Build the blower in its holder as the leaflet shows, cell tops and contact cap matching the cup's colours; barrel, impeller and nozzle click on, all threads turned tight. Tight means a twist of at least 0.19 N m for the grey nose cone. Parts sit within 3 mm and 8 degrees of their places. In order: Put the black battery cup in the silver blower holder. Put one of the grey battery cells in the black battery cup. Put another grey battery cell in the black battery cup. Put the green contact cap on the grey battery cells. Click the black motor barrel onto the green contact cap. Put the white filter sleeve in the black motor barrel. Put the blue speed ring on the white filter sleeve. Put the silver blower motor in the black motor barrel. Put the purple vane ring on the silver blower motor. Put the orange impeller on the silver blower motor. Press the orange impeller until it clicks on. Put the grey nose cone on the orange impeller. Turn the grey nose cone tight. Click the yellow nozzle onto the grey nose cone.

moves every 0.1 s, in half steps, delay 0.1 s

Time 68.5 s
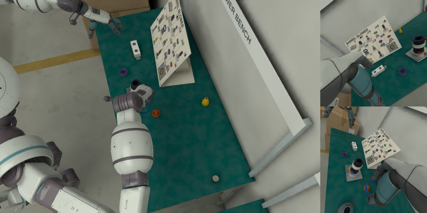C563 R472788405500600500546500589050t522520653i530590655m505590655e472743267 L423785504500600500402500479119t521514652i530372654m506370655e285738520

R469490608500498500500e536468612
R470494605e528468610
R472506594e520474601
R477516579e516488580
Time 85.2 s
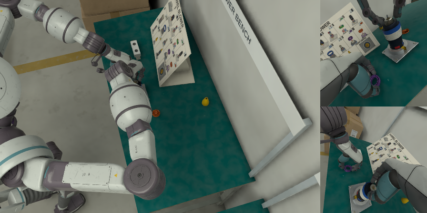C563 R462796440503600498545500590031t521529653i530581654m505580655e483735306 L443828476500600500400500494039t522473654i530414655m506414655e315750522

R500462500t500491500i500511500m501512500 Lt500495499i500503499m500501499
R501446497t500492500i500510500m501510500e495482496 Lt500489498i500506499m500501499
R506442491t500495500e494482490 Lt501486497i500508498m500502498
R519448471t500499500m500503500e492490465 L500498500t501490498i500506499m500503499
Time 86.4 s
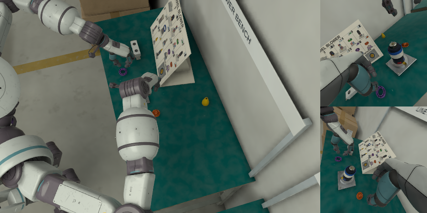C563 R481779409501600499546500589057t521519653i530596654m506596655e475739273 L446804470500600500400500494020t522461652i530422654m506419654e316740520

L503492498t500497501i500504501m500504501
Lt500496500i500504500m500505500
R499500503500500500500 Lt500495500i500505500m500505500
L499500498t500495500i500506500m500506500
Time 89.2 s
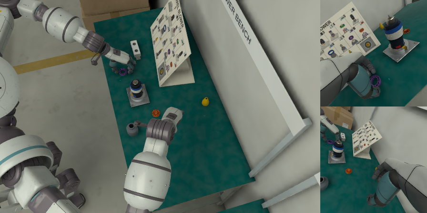C563 R504785374500600500547500588057t521519653i530596654m506596655e458754244 L443828477500600500400500493046t522475653i530408655m506408655e314751522

Lt500496500i500505500m500505500
Lt500496500i500505500m500505500
Lt500496500i500505500m500505500
Lt500501500i500502500m500500499
Lt500495499i500503499m500502499
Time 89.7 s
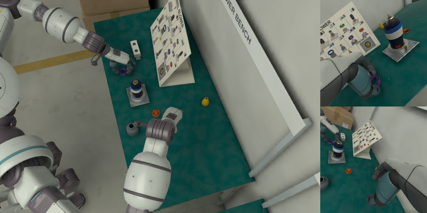C563 R504785374500600500547500588057t521519653i530596654m506596655e458754244 L443828477500600500400500493038t522472654i530413655m506414655e314751522

Lt500489497i500506498m500503498
Lt501484497i499509498m500505499
L500500500t501488498i499507499
L500498500t500491498i500506499m501504499
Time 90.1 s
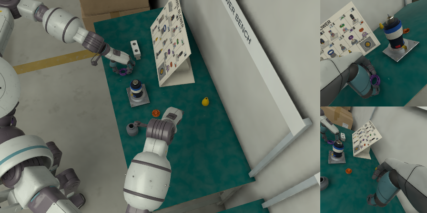C563 R504785374500600500547500588057t521519653i530596654m506596655e458754244 L443829477500600500400500493036t522471653i530414654m505414654e314751522

L500492500
L502470499e499482498
L502446496e498466497
Re500502500 L507420488e501456494
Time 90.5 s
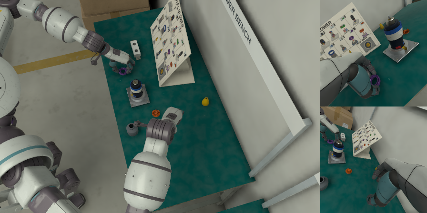C563 R504785374500600500547500588057t521519653i530596654m506596655e458754244 L443826477500600500400500493037t521472653i530414655m506414654e313750522

L513402480e509452492
L520396468t501489498e521450489
L526400459500502500500e531446485
L531406449
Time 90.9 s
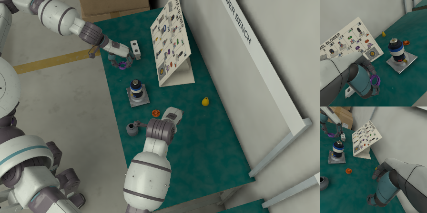C563 R504785374500600500547500588057t521519653i530596654m506596655e458754244 L445807472500600500400500493037t521472653i530414655m506414654e315740520

L536410441500502500500m500504499
L540420434e559448474
L545428426501502502500e568446468
L548444419e575458466
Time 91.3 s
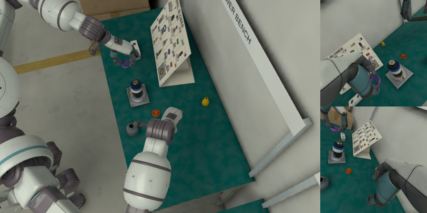C563 R504785374500600500547500588057t521519653i530596654m506596655e458754244 L453787460500600500400500494037t521471653i530414655m506414654e326729516

L549464416500502500500e574464464
L543492430
L530518447
L517538470
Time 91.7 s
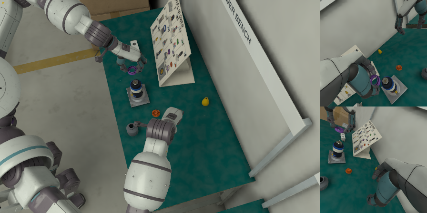C563 R504785374500600500547500588057t521519653i530596654m506596655e458754244 L462779443500600500400500496036t521471653i530414655m506414654e341721508

L507542488
L502530499
L500514500t502489498
hold
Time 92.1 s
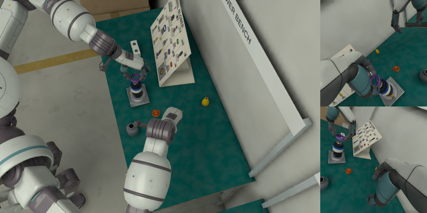C563 R504785374500600500547500588057t521519653i530596654m506596655e458754244 L465787439500600500400500496036t521471653i530414655m506414654e346725508

hold
Lt501490499i499505499m500503499
hold
hold
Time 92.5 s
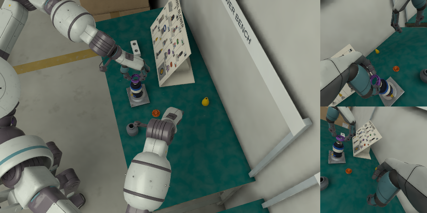C563 R504785374500600500547500588057t521519653i530596654m506596655e458754244 L465787439500600500400500496036t522471653i530414655m506414654e346725508

L499510498
L498520497e503500498
L496524498499500503500
L496520498
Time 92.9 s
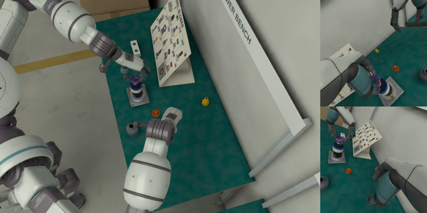C563 R504785374500600500547500588057t521519653i530596654m506596655e458754244 L465789439500600500400500496036t522471654i530414655m506414654e347725508

L497516499
L500512500
L500510500
L500510500
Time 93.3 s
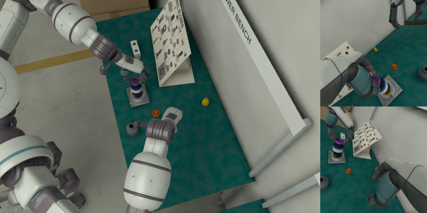C563 R504785374500600500547500588057t521519653i530596654m506596655e458754244 L464793438499600500400499496036t522471654i530414655m506414654e347727508

L500510500
L500512500
L500510500
hold
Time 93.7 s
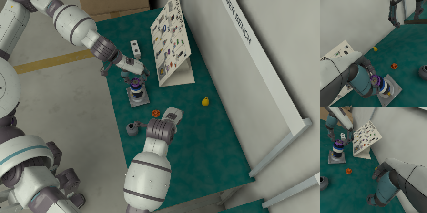C563 R504785374500600500547500588057t521519653i530596654m506596655e458754244 L464795438499600500400499496036t522471654i530414655m506414654e347728508

hold
hold
Lt500495499i500503500m500502500
R499502503 L500500500t499500500i500501500m500501500
R492506517 Lt500501500i500499500m500499500
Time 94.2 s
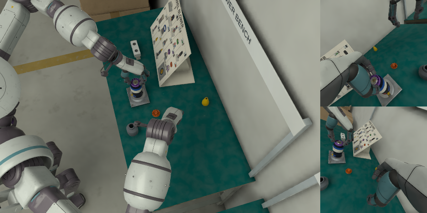C563 R504785374500600500547500588057t521519653i530596654m506596655e458754244 L464796438499600500400499496037t522471654i530414655m506414654e347728508

R485514536
R476522558 Lt500501500i500499500m500498500
R469530574e535486547 Li500499500
R465538582e538486556 Lt500505500i500495500m500495500
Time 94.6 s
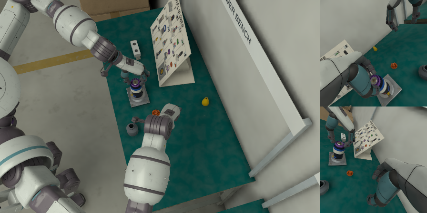C563 R501787381500600500547500588057t521519653i530596654m506596655e461752248 L464796438499600500400499496040t522473654i530413655m506413655e347728508

R465542582e538486559 L500498500t500507500i500492500m500492500
R465544579e537490562 L500482500t500509500i500489500m500490500
R467550578503498501500 L500460500t500510500i500489500m500489500
R468556573 L496444505
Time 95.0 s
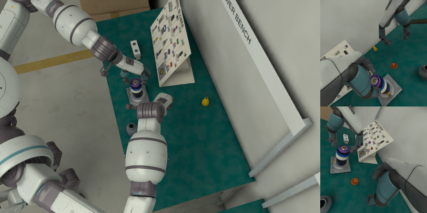C563 R493796398500600499547501588057t521519653i530596654m506596655e470749261 L464794438499600500400499496054t522480654i530405655m506405655e347727508

R471564566502498499500 L488442510e478476500
R476570556 L471438528e455474508
R481574541 L453440545e433480517
R489560524 L440448558e418490524
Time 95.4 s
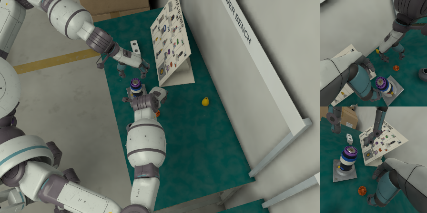C563 R487810413500600499546501589057t521519653i530596654m506596655e477749274 L461782441499600500400499496069t522487654i530397655m506397655e342722509

R494544509 L432460565e410502527
R498526501 L429468567e406510527
L430474569500502500500
R500502500 L430478569e415542526
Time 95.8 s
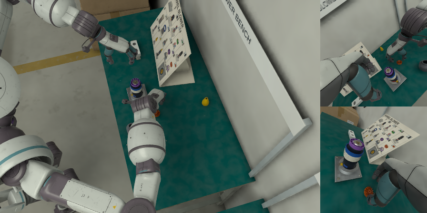C563 R486820416500600500546500589057t521519653i530596654m506596655e478752277 L447773455500600500400500496069t522487654i530397655m506397655e323722514

R500502500 L427482571e415550524
L427484571e408536516
L428486570e408526509
L428486570e412524504
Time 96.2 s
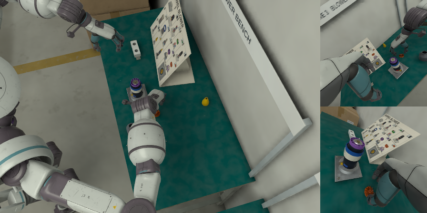C563 R486820416500600500546500589057t521519653i530596654m506596655e478752277 L432769470500600500400500497069t522487654i530397655m506397655e303731519

L427490571e410526501
L428492570e415528497
L434494564e423526495
L449494550e439518494
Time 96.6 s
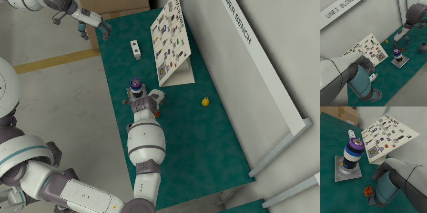C563 R486820416500600500546500589057t521519653i530596654m506596655e478752277 L416766485500600500400500497069t522487654i530397655m506397655e283736519

L465496534500500500500e462510493
L483498518
hold
hold
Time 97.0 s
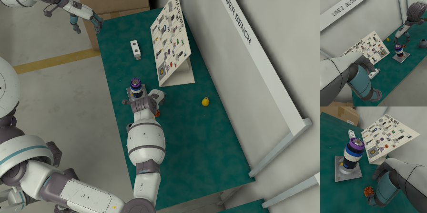C563 R486820416500600500546500589057t521519653i530596654m506596655e478752277 L408765493501600500400501497069t522487654i530397655m506397655e274740518

hold
hold
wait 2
R501500497
hold
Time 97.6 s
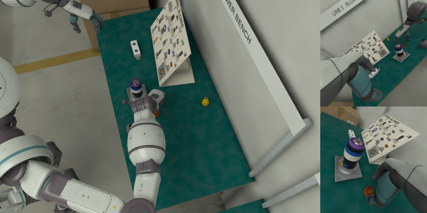C563 R486820416500600500546500589057t521519653i530596654m506596655e478752277 L408765493500600500400500497069t522487654i530397655m506397655e274739518

hold
hold
R501520497t500503500i500497500m500496500
R501538494t500505500i500495500m500495500
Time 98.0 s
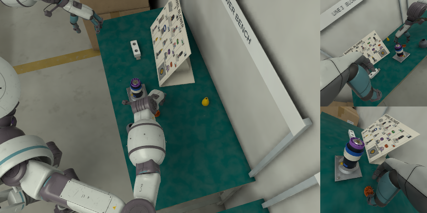C563 R486820415500600500546500589057t521519653i530596654m506596655e478752277 L408765493500600500400500497069t522487654i530397655m506397655e274739518

R501540494m500495500
R500530496t500504500i500495500m500495500
R499516498t500504500i500496500m500495500
Ri500496500m500495500
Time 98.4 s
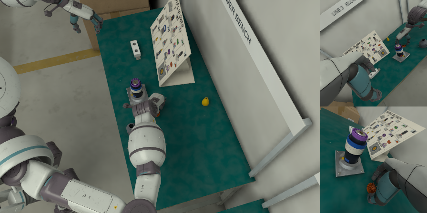C563 R486827414500600500546500589046t521524653i530591654m506591655e478754277 L408765493500600500400500497069t522487654i530397655m506397655e274739518

Rt500504500i500496500m500495500
Rt500504500i500496500m500495500
Rt500504500i500496500m500495500
Rt500504500i500496500m500495500
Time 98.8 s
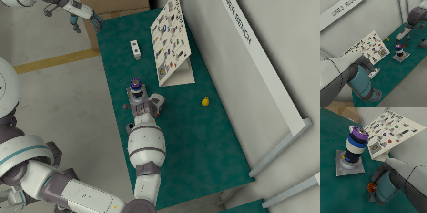C563 R486828414500600500546500589036t522528653i530586654m506584655e478754277 L408765493500600500400500497069t522487654i530397655m506397655e274739518

Rt500499500i500496500m500500499
Rt500502500i500499500m500499500
Rt500508498i500497499m500497499
Rt501513498i500495499m500495499
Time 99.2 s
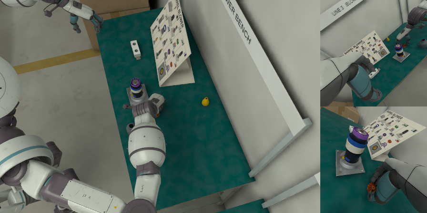C563 R486828415500600500546500589034t521528653i530583655m506583654e478754277 L408765493500600500400500497069t522487654i530397655m506397655e274739518

R500498500t501510498i500496499m500497499
R501492502i500495499m500496499
R501474502t500507499i500496499
R501452502t499505499i500497499
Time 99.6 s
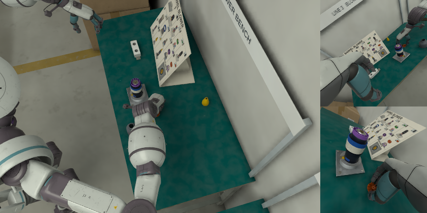C563 R486827415500600500546500589031t522531653i530583654m506582655e478754277 L408765493500600500400500497069t522487654i530397655m506397655e274739518

R498428504t499502500i500499500m500498500e497480495
R494408506t500502500i500498500m500498500e497478499
R490400511498498501500t500499501i500500501m500498501
R486398516t500501501i500498501m500496500
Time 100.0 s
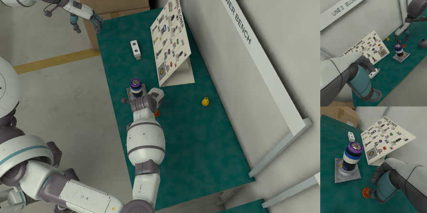C563 R486813415500600500546500589020t522538652i530579654m506577654e478750276 L408765493500600500400500497069t522487654i530397655m506397655e274739518

R480402525t500502501i500498501m500496500
R482432521t500504500i500496500m500495500
R492474510t500504500i500495500m500496500
Rt500504500i500494500m500495500
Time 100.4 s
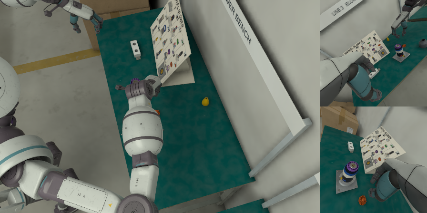C563 R482794419500600500545500589015t522539653i530576655m506573654e478741280 L408765493500600500400500497069t522487654i530397655m506397655e274739518

R502502499t500504500i500495500m500495500
Rt500504500i500494500m500495500
Rt499504500i500494500m500496500
R500502500t499499500i500503500m500506500
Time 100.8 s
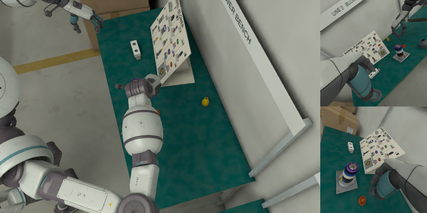C563 R482793419500600500545501589004t522544653i530570655m506567655e478741280 L408765493500600500400500497069t522487654i530397655m506397655e274739518

R504518495t500495500i500508499m500511500
R510538489t500491500i500512500m500514500
R514562484t500489500i500512500m500512500
R516578480t500488500i500512500m500511500
